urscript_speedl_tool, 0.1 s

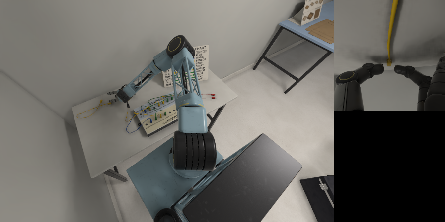R -358 951 766, -27 74 61, -95 -9 -31, 23, tips 0 -25 157, 30 125 157, 0 22 160, -30 125 157. Base. Head -37 58. Camera 971, 0 85 53, 100 0 0

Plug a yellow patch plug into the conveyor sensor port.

speedl(in_tool([0.009, -0.003, 0.017, 0.00, 0.00, 0.00]), a=5)
rq_move(217)
set_thumb([0.000, 0.000, 0.000])
set_index([0.000, 0.000, 0.000])
set_middle([0.000, 0.000, 0.000])
set_ring([0.000, 0.000, 0.000])
set_base([0.000, 0.000, 0.00])
set_head([0.00, 0.00])
